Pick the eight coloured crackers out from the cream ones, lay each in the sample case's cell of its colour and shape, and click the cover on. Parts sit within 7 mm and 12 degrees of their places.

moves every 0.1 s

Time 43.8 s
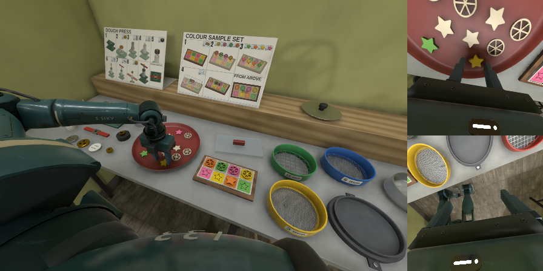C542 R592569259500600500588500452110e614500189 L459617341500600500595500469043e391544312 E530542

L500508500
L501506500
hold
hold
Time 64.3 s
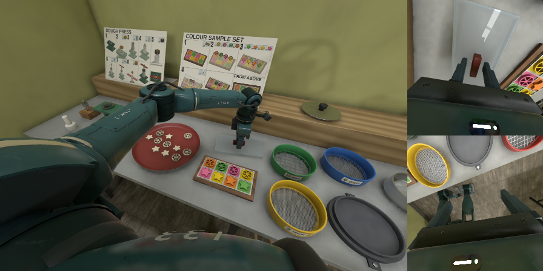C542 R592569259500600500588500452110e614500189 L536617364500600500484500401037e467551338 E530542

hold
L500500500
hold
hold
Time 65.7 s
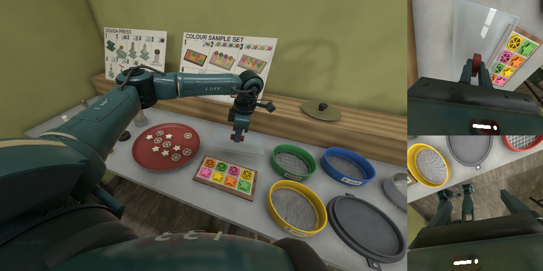C542 R592569259500600500588500452110e614500189 L528599351500600501476501403015e456542340 E530542

L468500446499510500500
L471509452499509500500e472502499
L476517460499508501500e478503499
L486521476499505501500
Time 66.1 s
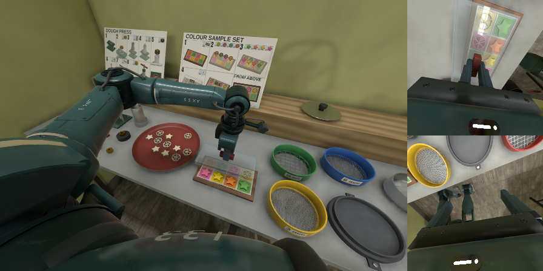C542 R592569259500600500588500452110e614500189 L517602332500600501464500407015e443542340 E530542

L495520490
L500512499
L500506500
hold
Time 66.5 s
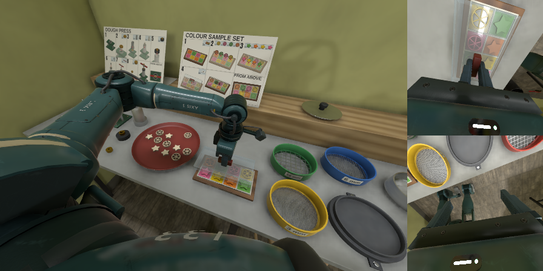C542 R592568259500600500588500452110e614500189 L517606331500600500464500407015e442544339 E530542

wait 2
L501500499
L501501497
L502501495
L502501494
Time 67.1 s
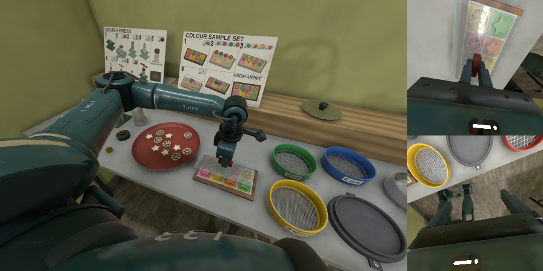C542 R592569259500600500588500452110e614500189 L517607331500600500464500407015e443545340 E530542

L502501494
L502501494500501500500
L502501494
L502501494
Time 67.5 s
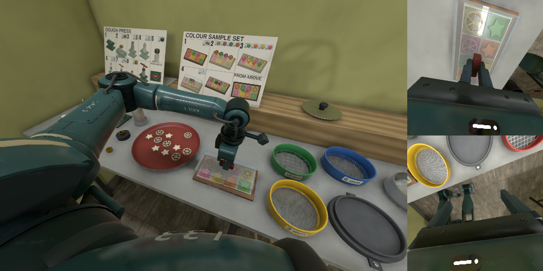C542 R592569259500600500588500452110e614500189 L518607328500600500463500407015e444545340 E530542

L502502496
L501504498
L500505499
L500505500
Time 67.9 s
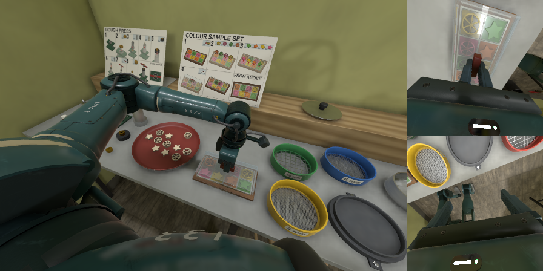C542 R592569259500600500588500452110e614500189 L518609327500600500463500407015e445546340 E530542

L500505500
L500505500
L500505500
L500505500
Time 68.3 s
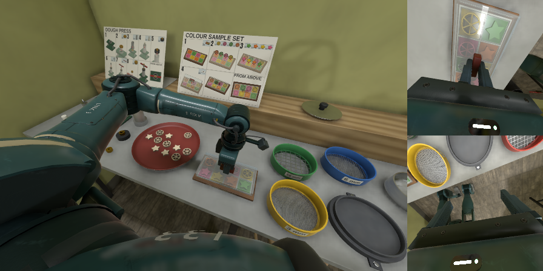C542 R592569259500600500588500452110e614500189 L518611327500600500463500407015e445547340 E530542

L500505500
L500505500
L500505500
L500507500
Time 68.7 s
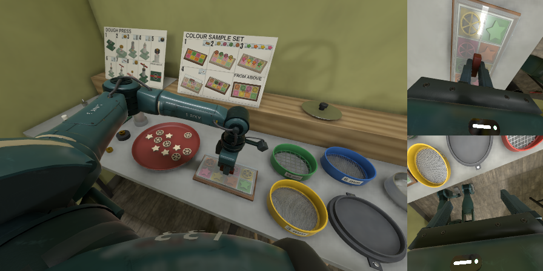C542 R592568259500600500588500452110e614500189 L518612327500600500463500407015e445548340 E530542

L500509500
L500512500
L500512500
L500512500
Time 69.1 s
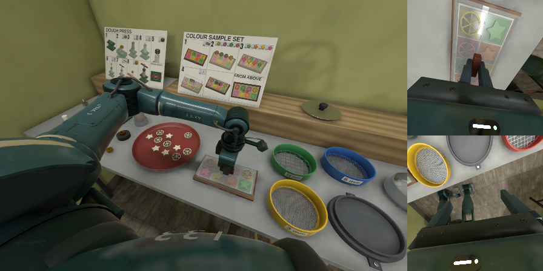C542 R592569259500600500588500452110e614500190 L519613327500600500463500407015e445548340 E530542

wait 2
L500506500
L500501500
L500498500
L500497500
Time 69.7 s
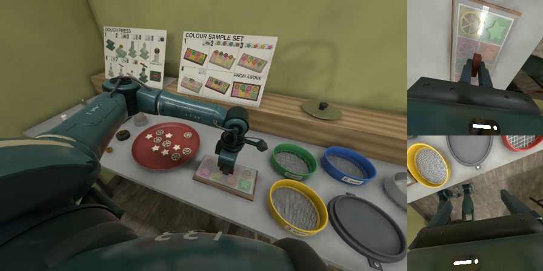C542 R592568259500600500588500452110e614500189 L518612327500600500463500407015e445548339 E530542

L501496500
hold
hold
hold
L500500500
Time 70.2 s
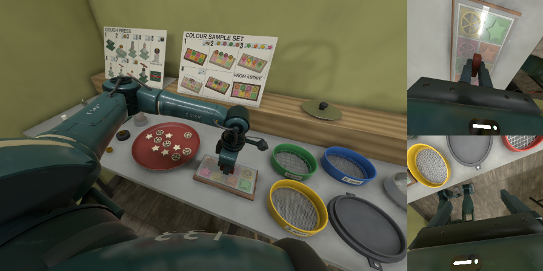C542 R592568259500600500588500452110e614500189 L518612327500600500463500407015e445548339 E530542

L500502500500500500514
L499502500500500500511
hold
hold
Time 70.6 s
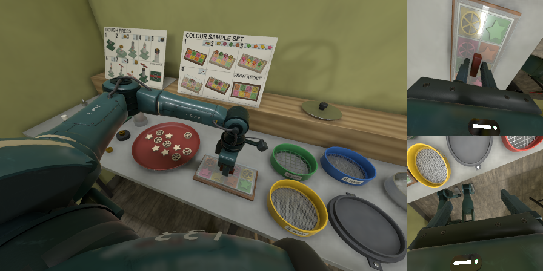C542 R592568259500600500588500452110e614500189 L518612327500600500463500407026e445548340 E530542

L500500500
L500493500
L500483499500500500508
L498470498
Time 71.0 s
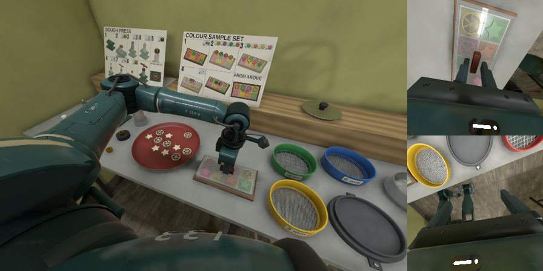C542 R592569259500600500588500452110e614500189 L518608327500600500463500407031e444546340 E530542

L495461497500500500509
L487458492
L478460487
L473464484
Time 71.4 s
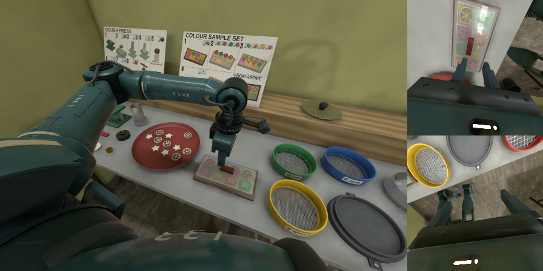C542 R592569259500600500588500452110e614500189 L512591323500600501463501407036e439539339 E530542

L473470484
L478478487499500500500e481487495
L485486491
L493493496
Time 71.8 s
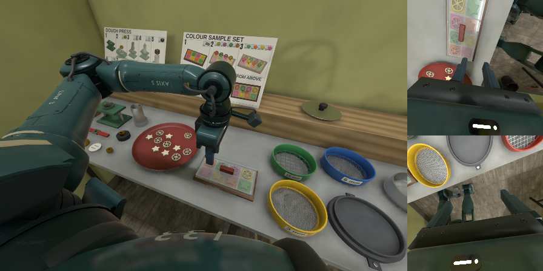C542 R592569259500600500588500452110e614500189 L504584318500600500463500407036e431535337 E530542

L498498498
hold
L500500500
hold
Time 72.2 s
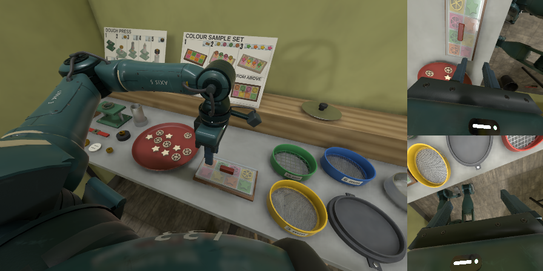C542 R592569259500600500588500452110e614500189 L503583318500600500462500407036e431534337 E530542

hold
hold
hold
hold
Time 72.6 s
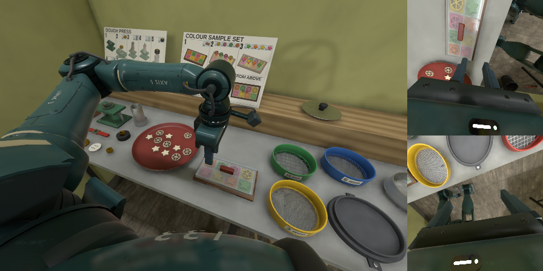C542 R592569259500600500588500452110e614500189 L503583318500600500463500407036e431534337 E530542

done
